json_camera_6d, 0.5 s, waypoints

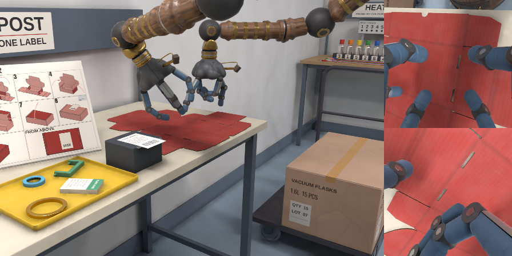R 63 -91 1488, -1 96 29, -71 19 -67, 179, tips 0 -74 180, -25 0 112, 0 125 171, 17 0 147. L -48 -71 1253, 56 75 35, 25 25 -94, 80, tips 0 50 179, 50 0 179, 0 -49 179, -49 0 179. Base. Camera 1264, 0 -96 -29
{"right": {"position": [0.063, -0.091, 1.488], "rotation": [0.702, 0.210, -0.681, -0.712, 0.195, -0.674], "gripper": 0.179, "thumb": [0.000, -0.074, 0.180], "index": [-0.025, 0.000, 0.112], "middle": [0.000, 0.125, 0.171], "ring": [0.017, 0.000, 0.147]}, "left": {"position": [-0.048, -0.071, 1.253], "rotation": [0.793, -0.607, 0.050, 0.249, 0.249, -0.936], "gripper": 0.080, "thumb": [0.000, 0.050, 0.179], "index": [0.050, 0.000, 0.179], "middle": [0.000, -0.049, 0.179], "ring": [-0.049, 0.000, 0.179]}, "base": [0.000, 0.000, 0.000]}

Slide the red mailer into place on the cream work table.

{"right": {"position": [0.067, -0.054, 1.495], "rotation": [0.663, 0.224, -0.714, -0.747, 0.248, -0.617], "gripper": 0.176, "thumb": [0.000, -0.070, 0.179], "index": [-0.026, 0.000, 0.113], "middle": [0.000, 0.125, 0.171], "ring": [0.020, 0.000, 0.142]}, "left": {"position": [-0.048, -0.066, 1.255], "rotation": [0.793, -0.607, 0.050, 0.249, 0.248, -0.936], "gripper": 0.053, "thumb": [0.000, 0.035, 0.179], "index": [0.035, 0.000, 0.179], "middle": [0.000, -0.035, 0.179], "ring": [-0.035, 0.000, 0.179]}, "base": [0.000, 0.000, 0.000]}
